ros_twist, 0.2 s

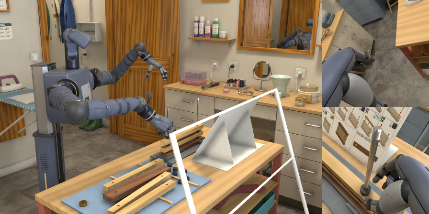R 568 -166 124, 7 43 -90, 99 -16 0, 19, tips 15 23 124, 15 71 125, 7 44 74, -10 40 66, -21 39 59. L 418 446 278, 0 0 -100, -100 0 0, 96, tips 15 12 123, 21 -106 124, 4 -106 125, -13 -107 122, -28 -104 102. Base. Camera 760 -1720 687, -14 96 -26, 99 14 0

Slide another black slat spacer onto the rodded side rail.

right_twist: {linear: {x: 0.027, y: -0.161, z: 0.051}, angular: {x: 0.00, y: 0.00, z: 0.00}}
right_gripper: {position: 0.019}
right_thumb: {thumb_x: 0.000, thumb_y: 0.000, thumb_z: 0.000}
right_index: {index_x: 0.000, index_y: 0.000, index_z: 0.000}
right_middle: {middle_x: 0.000, middle_y: 0.000, middle_z: 0.000}
right_ring: {ring_x: 0.000, ring_y: 0.000, ring_z: 0.000}
right_little: {little_x: 0.000, little_y: 0.000, little_z: 0.000}
left_twist: {linear: {x: 0.000, y: 0.000, z: 0.000}, angular: {x: 0.00, y: 0.00, z: 0.00}}
left_gripper: {position: 0.096}
left_thumb: {thumb_x: 0.000, thumb_y: 0.000, thumb_z: 0.000}
left_index: {index_x: 0.000, index_y: 0.000, index_z: 0.000}
left_middle: {middle_x: 0.000, middle_y: 0.000, middle_z: 0.000}
left_ring: {ring_x: 0.000, ring_y: 0.000, ring_z: 0.000}
left_little: {little_x: 0.000, little_y: 0.000, little_z: 0.000}
cmd_vel: {linear: {x: 0.000, y: 0.000}, angular: {z: 0.00}}
